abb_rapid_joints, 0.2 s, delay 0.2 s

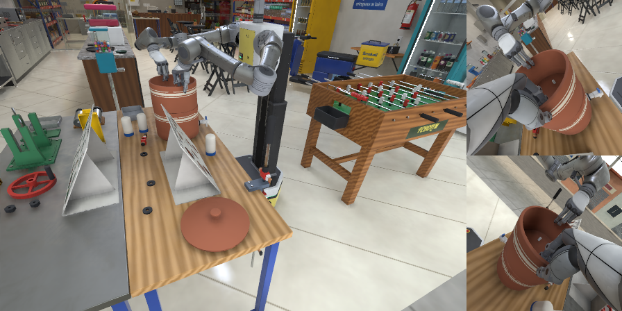R joints 74 31 -56 63 -73 79 116, 644 19 1103, 0 1 -100, -26 96 1, 5, tips 17 39 134, 27 59 137, 7 61 135, -11 47 60. L joints 43 63 -27 116 95 -77 -22, 583 249 1101, 1 0 -100, -26 96 0, 5, tips 17 -39 134, 25 -61 135, 7 -60 136, -11 -47 60. Torso joints 811. Base. Camera 816 1442 1481, -34 -77 -54, -92 38 4
T_ROB_R: MoveAbsJ [73.5,30.7,-55.9,62.8,-73.0,78.7,115.5], vmax, fine, tool0;
T_ROB_R: g_MoveTo 5.2;
T_ROB_R: Set_thumb [16.6,38.9,134.3];
T_ROB_R: Set_index [26.8,59.3,136.5];
T_ROB_R: Set_middle [6.5,61.2,135.3];
T_ROB_R: Set_ring [-10.7,46.7,60.4];
T_ROB_L: MoveAbsJ [43.0,63.1,-26.6,116.0,95.5,-76.5,-22.2], vmax, fine, tool0;
T_ROB_L: g_MoveTo 5.1;
T_ROB_L: Set_thumb [16.7,-39.3,133.7];
T_ROB_L: Set_index [24.9,-61.5,135.2];
T_ROB_L: Set_middle [6.7,-59.8,136.1];
T_ROB_L: Set_ring [-10.8,-46.8,60.3];
Set_torso [810.7];
Set_base [0.0,0.0,0.0];

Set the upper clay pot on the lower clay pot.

T_ROB_R: MoveAbsJ [73.5,30.6,-56.1,62.7,-73.1,78.9,115.5], vmax, fine, tool0;
T_ROB_R: g_MoveTo 23.4;
T_ROB_R: Set_thumb [15.4,29.5,133.9];
T_ROB_R: Set_index [25.6,73.4,134.6];
T_ROB_R: Set_middle [6.4,73.7,134.5];
T_ROB_R: Set_ring [-10.7,44.1,66.6];
T_ROB_L: MoveAbsJ [43.0,63.1,-26.7,116.0,95.6,-76.7,-22.1], vmax, fine, tool0;
T_ROB_L: g_MoveTo 25.8;
T_ROB_L: Set_thumb [14.6,-28.4,133.9];
T_ROB_L: Set_index [25.3,-73.9,135.2];
T_ROB_L: Set_middle [6.6,-73.5,135.2];
T_ROB_L: Set_ring [-10.8,-45.3,65.9];
Set_base [0.0,-0.1,0.0];
